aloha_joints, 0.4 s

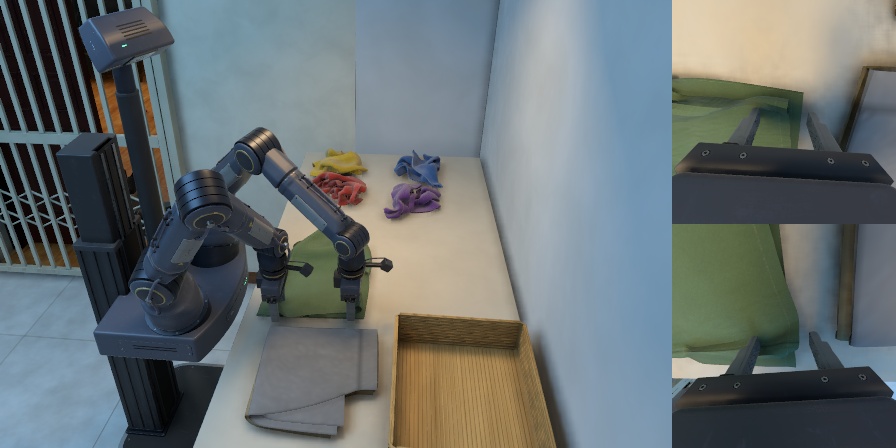R joints 3 32 32 132 -50 39 71, 303 -78 27, 0 11 -99, 0 -99 -11, 67. L joints -50 65 -31 74 7 59 28, 495 -56 26, 0 11 -99, 0 -99 -11, 63. Torso joints 434. Base. Camera 595 -1193 973, -10 85 -52, 99 11 -1
[-0.878, 1.136, -0.543, 1.299, 0.118, 1.035, 0.490, 0.57, 0.058, 0.552, 0.561, 2.305, -0.880, 0.673, 1.237, 0.61, 0.434, 0.000, 0.000, 0.000]

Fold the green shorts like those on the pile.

[-0.882, 1.162, -0.562, 1.306, 0.150, 1.009, 0.471, 0.57, 0.038, 0.586, 0.517, 2.313, -0.939, 0.634, 1.279, 0.61, 0.435, 0.000, 0.000, 0.000]
